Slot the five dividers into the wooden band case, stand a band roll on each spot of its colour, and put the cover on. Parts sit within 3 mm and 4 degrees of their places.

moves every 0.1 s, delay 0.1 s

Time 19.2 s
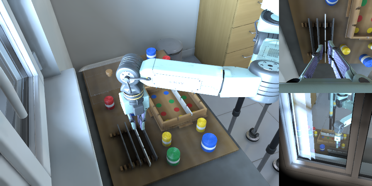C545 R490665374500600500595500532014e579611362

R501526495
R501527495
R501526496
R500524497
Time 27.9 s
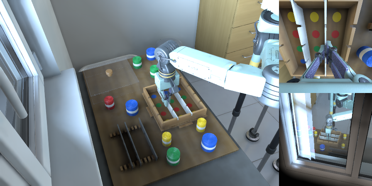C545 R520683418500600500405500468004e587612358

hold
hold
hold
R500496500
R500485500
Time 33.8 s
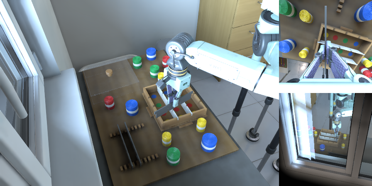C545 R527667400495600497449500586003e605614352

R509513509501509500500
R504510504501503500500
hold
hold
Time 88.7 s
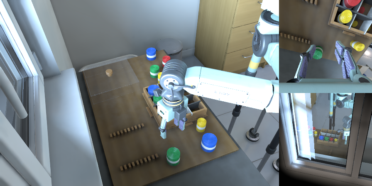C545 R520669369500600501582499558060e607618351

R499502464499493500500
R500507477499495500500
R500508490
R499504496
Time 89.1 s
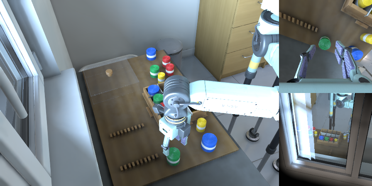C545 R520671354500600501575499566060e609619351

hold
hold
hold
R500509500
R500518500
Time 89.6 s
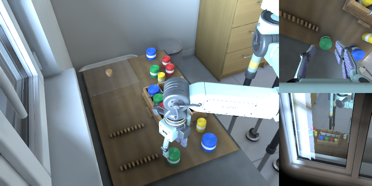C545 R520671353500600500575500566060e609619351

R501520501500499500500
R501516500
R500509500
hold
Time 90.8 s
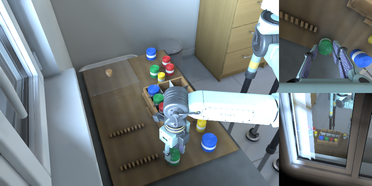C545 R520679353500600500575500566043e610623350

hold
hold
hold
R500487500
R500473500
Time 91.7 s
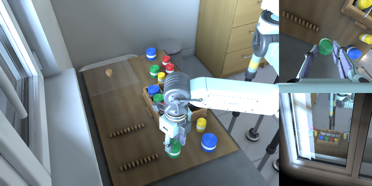C545 R520665354500600500574500567042e609616351

R505492546500495500500e498496501
R505497552501494500500
R506500553501495499500
R506500554501495500500
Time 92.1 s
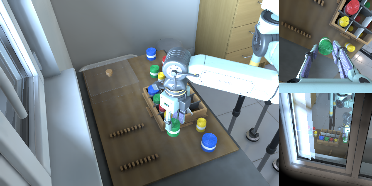C545 R521660373500600499569501573042e608613352

R506500554501495500500
R506500553501495500500
R506500554501495500500
R506500554501495500500
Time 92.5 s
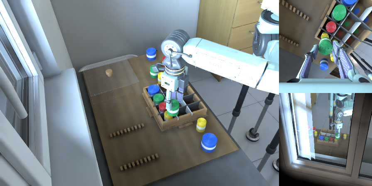C545 R524660396500600500563501578042e603609354

R505500551500495500500
R505501547500495499500
R503506533501497500500
R502510519501498500500
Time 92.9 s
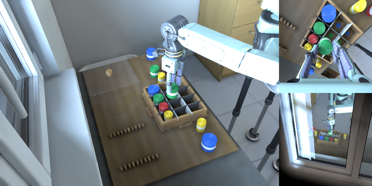C545 R526660419500600499557501582042e592604359

R501508507
hold
hold
hold
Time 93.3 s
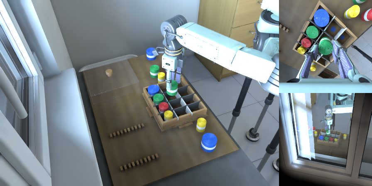C545 R526663424500600500555500583042e589605360

R500506499
R500514500
R500519500
R500520500
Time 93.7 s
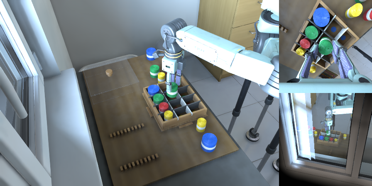C545 R526666424500600500555500583042e589606359

R500520500
R500518500
R500514500
R500510500
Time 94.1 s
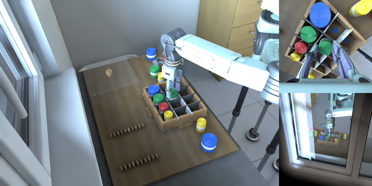C545 R526676424500600500555500583042e588610358

hold
R500501500
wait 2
R500501500500500500510
R500501500500500500508
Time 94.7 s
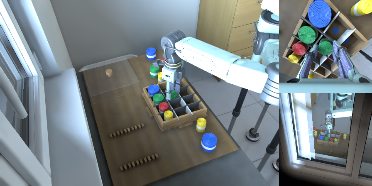C545 R526677424500600500555500583042e588611358

hold
hold
R499493502
R498480505
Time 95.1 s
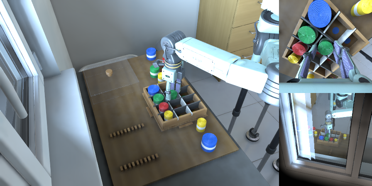C545 R526678424500600500555500583051e588611358

R495476515500499500509
R491482531500498500500
R487491544500497500500
R485497550500496500500
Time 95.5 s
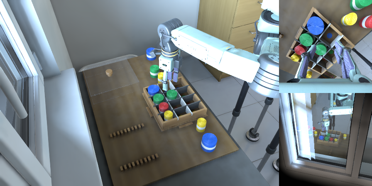C545 R523669433500600500554500584060e582606362

R484500552500496500500
R484500553501496500500
R485500551501496500500
R485500551500496501500
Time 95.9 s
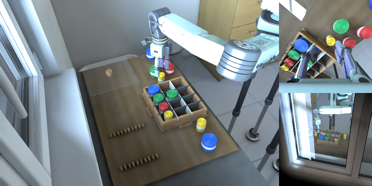C545 R515669456501600500548500588060e564603376

R488502541500497501500
R492506526501498501500
R495507514
R499504505500499500500
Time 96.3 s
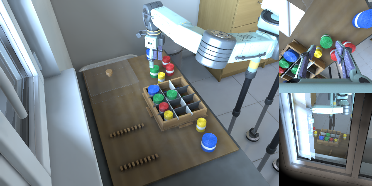C545 R510670471500600500545500589060e552603390

hold
hold
hold
R499509499
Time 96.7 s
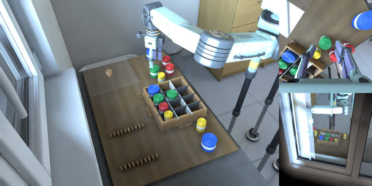C545 R510671472500600500544500590060e551603392

R499518499
R499520499
R500516500e497512497
R500509500e498509498
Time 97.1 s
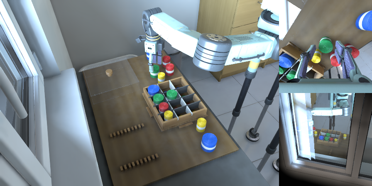C545 R510678471500600500544500590060e550606391

R500503500e500502499
hold
R501500500500500500474
hold
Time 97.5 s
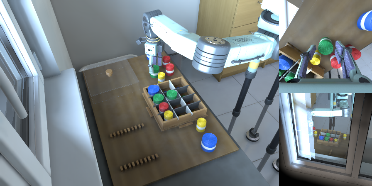C545 R510679472500600500544500590060e549608391

hold
hold
hold
hold
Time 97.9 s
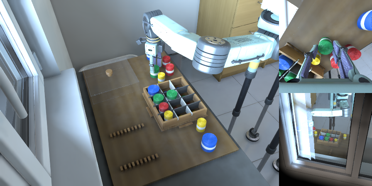C545 R510679472500600500544500590044e550608391

hold
hold
hold
hold
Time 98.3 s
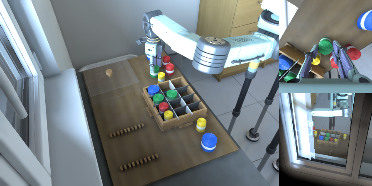C545 R510679472500600500544500590043e550608391

R499488500
R500475499
R501466499
R503463497500499500500e506492496
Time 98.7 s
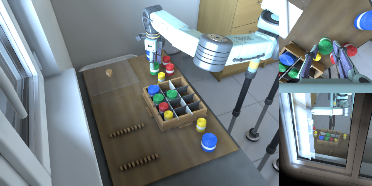C545 R510672471500600500544500590042e550605391

R509468487500498500500e509501486
R516477475500497500500e517501476
R522488466500497500500
R526496460500497499500
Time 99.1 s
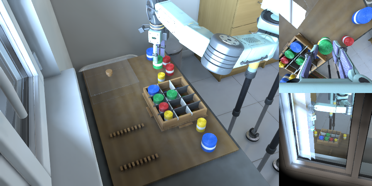C545 R515660464499600500541500591042e555603385

R527500458500497499500
R528501458500497499500
R529501458500497499500
R527500459500497499500
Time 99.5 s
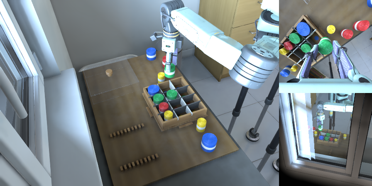C545 R528660446499600501537500593042e572604370

R526500461499497499500
R524502465499497499500
R517507476
R509511487500499499500
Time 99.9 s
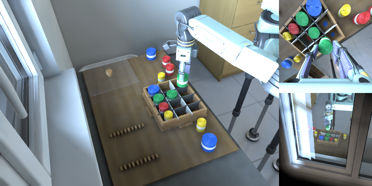C545 R539660430499600500533500594042e591606358

R503508495
hold
hold
hold
R500507500e498506499
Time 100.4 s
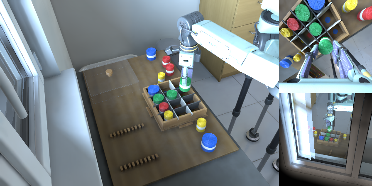C545 R540663428500600500532500595042e595609356

R500514500e498509498
R500518500e498508499
R501520500e499509498
R501520501500500501500e499510498
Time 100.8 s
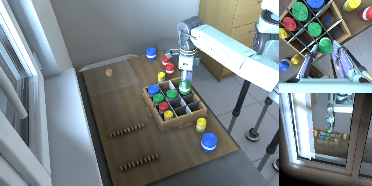C545 R540668428500600500532500595042e594611356

R500519500
R500514500
R500510500
hold
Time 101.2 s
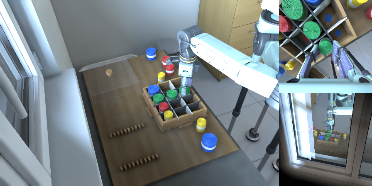C545 R541676428500600500532500595042e594615355

R500501500
hold
hold
R500500500
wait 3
R500500500500500500510
R500500500500500500508
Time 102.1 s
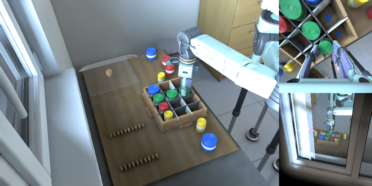C545 R540677428500600500532500595042e594616355

hold
hold
R500495501
R498484504
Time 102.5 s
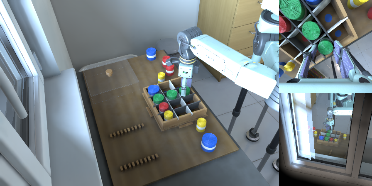C545 R540677429500600500532500595051e594615355

R495477512500499500515
R490482527500498500500
R484489540500497500500
R481496548500495499500
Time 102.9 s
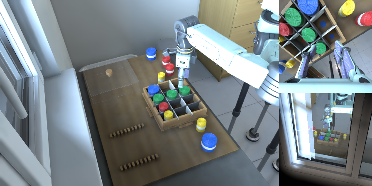C545 R537669437499600500530500595059e587610359

R480499552500495500500
R481500552500495500500
R481500551500495500500
R480500553501495501500e460498543
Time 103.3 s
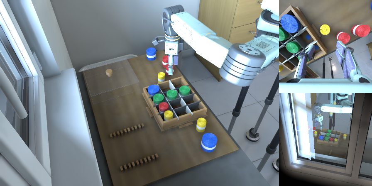C545 R528669458501600499523500597066e566605374

R480500553501495501500
R480500552501495501500
R480500551501496501500
R480500552501496500500
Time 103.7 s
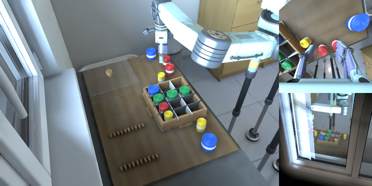C545 R519669481500600500516500599066e549604393

R480500551500495500500
R481500548500495501500
R484502542501496501500
R488507530501497501500
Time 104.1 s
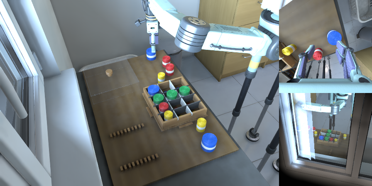C545 R510668503501600499509500600066e539604415

R493508516
R497505505
hold
hold
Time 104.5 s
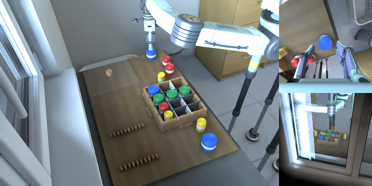C545 R508671509500600500507500600066e537606424

R500500500
R500504500
R499512500
R499519499500499500500
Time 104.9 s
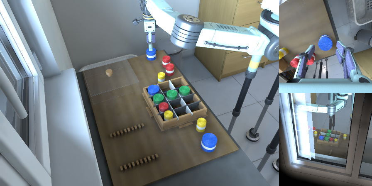C545 R507672509500600500507500600065e537606423

R500519500
R500515500
R500507500
hold
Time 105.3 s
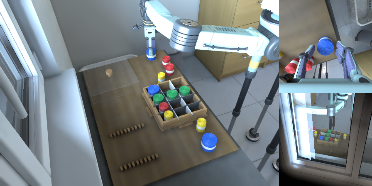C545 R507679509500600500506500600066e536610423

hold
R500500500500500500474
R500500500
hold
hold
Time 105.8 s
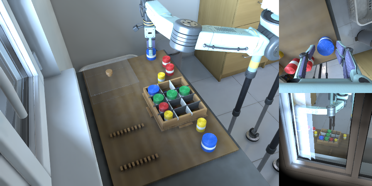C545 R507679509500600500506500600060e536610423

hold
hold
hold
hold
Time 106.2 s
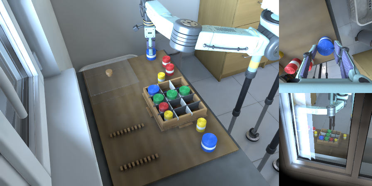C545 R507679509500600500506500600049e536610423

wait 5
R499501500
hold
hold
R500488500
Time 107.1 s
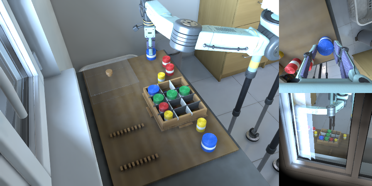C545 R507679509500600500506500600048e536610423

R500473499
R501461497500502500500
R502460492500504500500
R504469478500506500500
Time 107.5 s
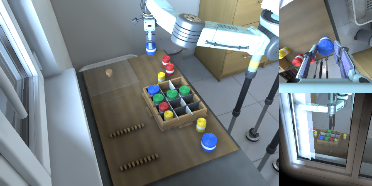C545 R507667508500600500508500600048e537605423

R506482463500507500500
R507492452500507500500e513500456
R509497447499508499500
R510500446499508499500
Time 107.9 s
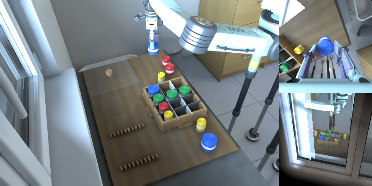C545 R511660491499600501518499598048e543601409

R510501445499508499500
R509501445500508499500
R509501446500508499500
R509500446499508500500
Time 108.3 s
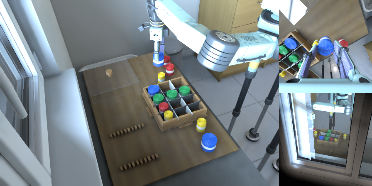C545 R515660467499600501530499595048e553603388

R509500446499507500500
R509500448500507499500
R508501453500507499500
R505507467499505500500
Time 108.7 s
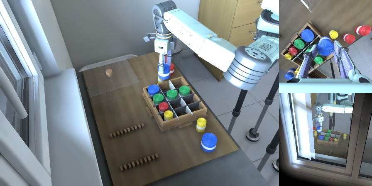C545 R520660444500600501541499591048e569606371

R503511482499503500500
R501509493
R500503498
hold
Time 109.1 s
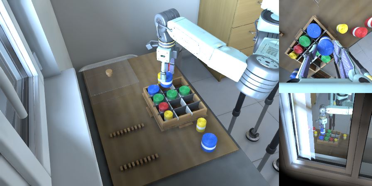C545 R521664437500600500544500590048e576609365

hold
R499506501
R499513501e497510499
R500518501
R500520500
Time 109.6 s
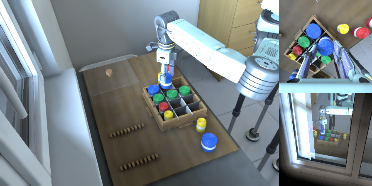C545 R521666437500600500544500590048e575611365

R501520500
R500519500
R500514500
R500510500
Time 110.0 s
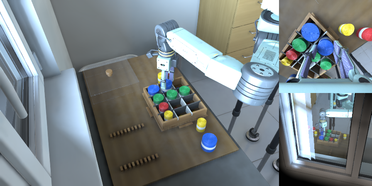C545 R521675437500600500544500590048e574615364

hold
R500501500
hold
hold
R500500500
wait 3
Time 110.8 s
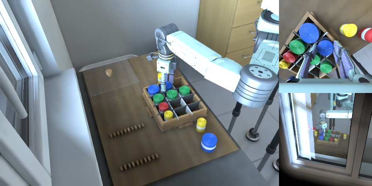C545 R521677437500600500544500590048e574616364

R500500500500500500510
R500500500500500500509
hold
hold
R500496501
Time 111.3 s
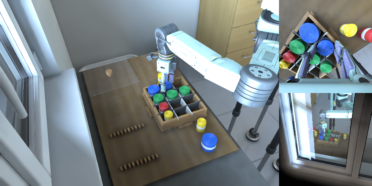C545 R521677437500600500544500590057e574616364

R500486502
R499480509500500500491
R496482523
R494488535
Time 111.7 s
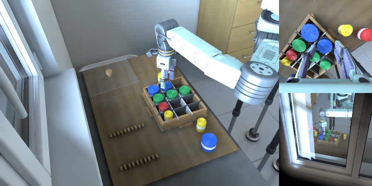C545 R521672439500600500544500590054e573614365

R494494539
R495500535
R496506524
R497508513
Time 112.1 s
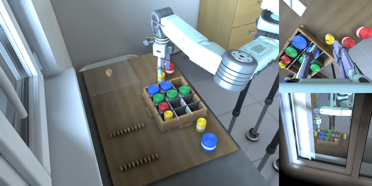C545 R518669455500600500544500590048e562610375

R499505505
hold
hold
R500509500
